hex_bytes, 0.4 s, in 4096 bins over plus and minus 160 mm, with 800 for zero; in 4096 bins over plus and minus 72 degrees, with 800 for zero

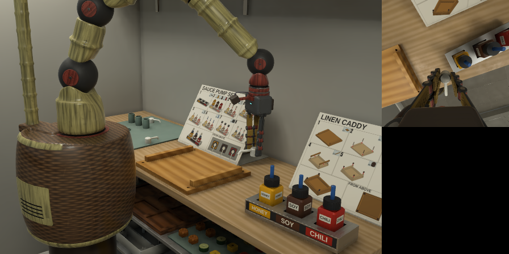R 209 460 1352, -1 100 1, 31 1 -95, 28. Base. Camera 664, 0 28 96, 100 0 0

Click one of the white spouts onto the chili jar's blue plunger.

9C0C6E769809805727DC5800800800
